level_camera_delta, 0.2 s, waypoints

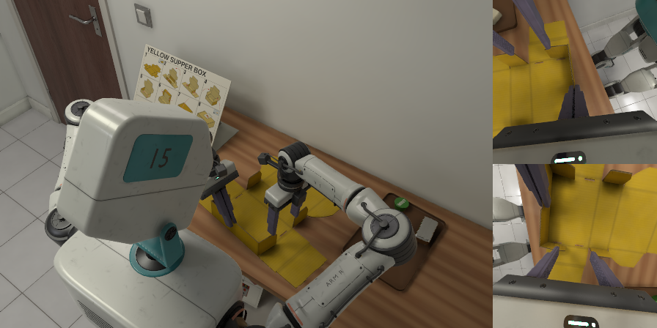R 105 980 727, -3 100 4, 74 0 68, 79. L -42 1014 751, 30 90 -32, -74 1 -67, 2. Base. Camera 1064, 0 72 69, 100 0 0

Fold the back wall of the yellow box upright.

R531503529507499493500 L499512500500502501498 B500500500
